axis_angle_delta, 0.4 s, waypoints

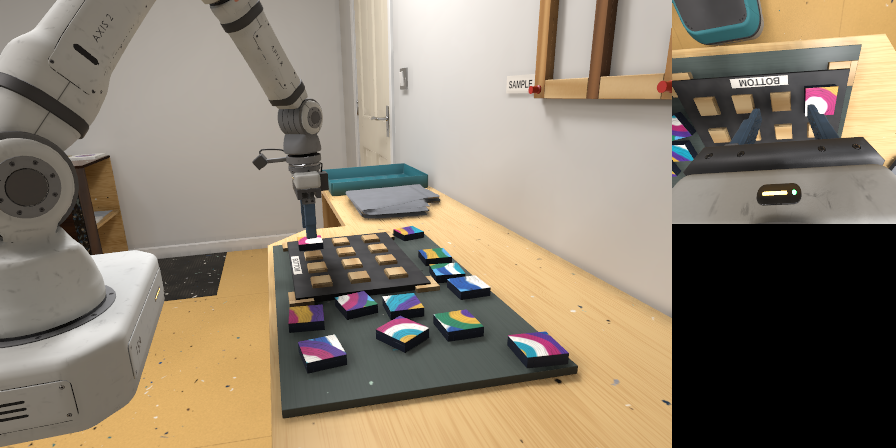R 447 318 889, 0 1 -100, 6 100 1, 66. Base. Camera 311 -566 1156, 20 94 -28, 97 -23 -6

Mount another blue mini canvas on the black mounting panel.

position: -2.3 -16.1 0.7; rotation: -0.17 -0.04 0.98 2.9
base: 0.0 0.0 0.0
